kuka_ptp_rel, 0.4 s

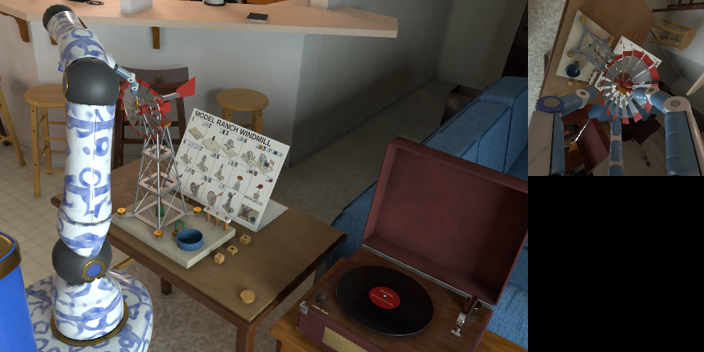R joints 27 10 78 89 -43 75 68, 486 216 495, 57 -14 -81, 79 -17 59, 61, tips 0 -40 147, 33 19 147, -33 19 147. Torso joints 538. Base. Camera -540 -582 1009, 81 29 -51, 39 -92 8

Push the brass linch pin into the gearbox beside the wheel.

PTP_REL {A1 7.15, A2 -12.73, A3 0.33, A4 -4.08, A5 14.99, A6 2.19, A7 -9.12}
GRIP(75.0)
